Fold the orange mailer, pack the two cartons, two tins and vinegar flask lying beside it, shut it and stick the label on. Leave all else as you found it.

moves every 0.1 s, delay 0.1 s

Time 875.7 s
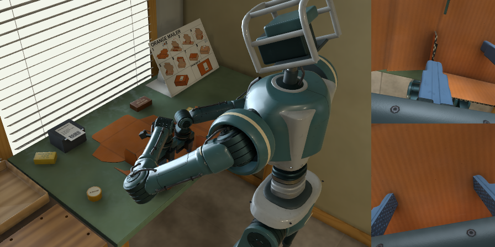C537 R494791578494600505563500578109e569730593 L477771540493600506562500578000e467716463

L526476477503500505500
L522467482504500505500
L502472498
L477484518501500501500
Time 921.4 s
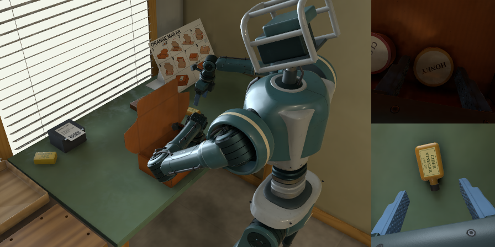C537 R517768656481597512553500585073e596707621 L502784570482597514563500577064e482724494

R482535510500502500500 L491447484500499500495e479480491
R485537508 L481459472e476484476
R488536506 L473472461500500501500e475488461
R494523503 L467484454501500501500e476490450
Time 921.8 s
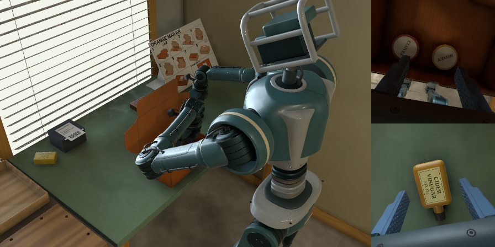C537 R509786661482598512555500584073e581712615 L496762561482597515563500578064e473717489

R497508501501500501460 L464490452501500501500e479489444
L464494451500500501500
L465494452500500501500
L464494452501500501500
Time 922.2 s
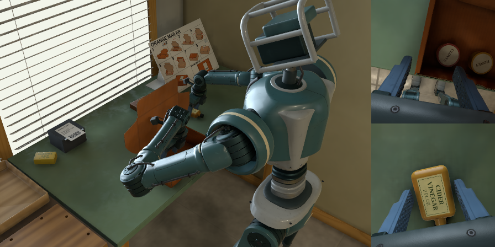C537 R508790661481597512555500584055e576713612 L482757541480597517563500577059e465712466

L464494452501500502500
L464493452
L465493452500499501500
L464493452501499501500e511469444
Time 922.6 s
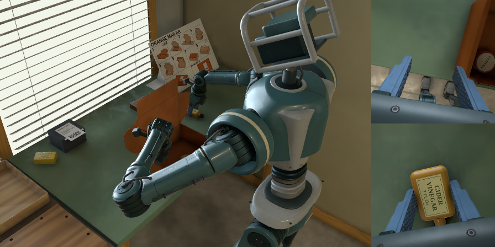C537 R508790661481597512555500584048e576713612 L469755524479596518563500577059e464705441

L464494452501500501500e515466447
L464493452501500502500
L467494455
L478496471
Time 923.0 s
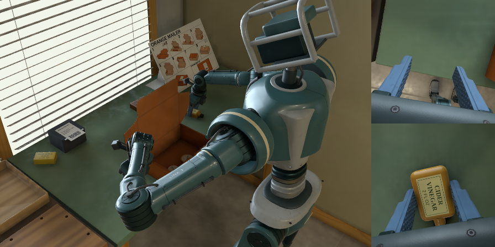C537 R508790661481597512555500584048e576713612 L454752504477595519563500578059e470691419

L492499490
R500500501 L499500499
hold
R501497499
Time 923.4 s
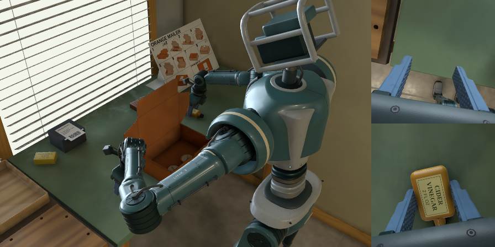C537 R508790661481597512555500584048e576713612 L448751496476595519563500578059e473686412

R504481494
R509464489
R517460478500501500500
R524467466
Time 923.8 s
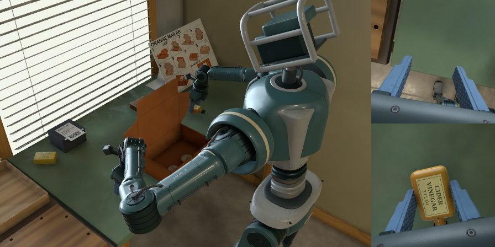C537 R510780658481597513555500584048e584712616 L448751496476595519563500578059e473686413

R529474458499502500500
R531476455e546492508
R529477454499501500500e539490506
R526478453499501500500e531490503
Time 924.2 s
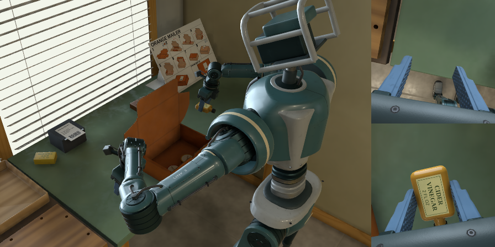C537 R522768641481597514557500582048e604709620 L448751496476595519563500578059e473687413

R515477452499502500500
R502477451499502499500
R485481452499502499500
R471486456
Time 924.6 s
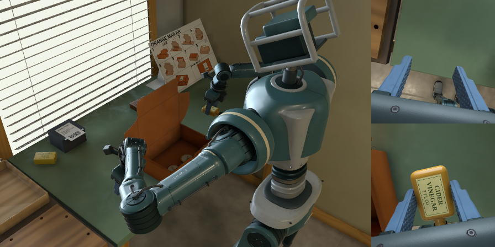C537 R526759621481597514559500581048e612707621 L448751496476595519563500578059e473686413

R462493458500502500500
R459499460
R458505461500501500500
R457507462500501501500e451510482
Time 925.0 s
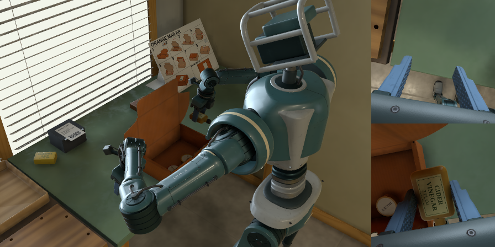C537 R511757604482597514560499580048e594712618 L448751496476595519563500578059e473686413

R458508463500502501500e453507480
R458508463e454506476
R458509463499501500500e455505472
R458508464499501500500e457502470
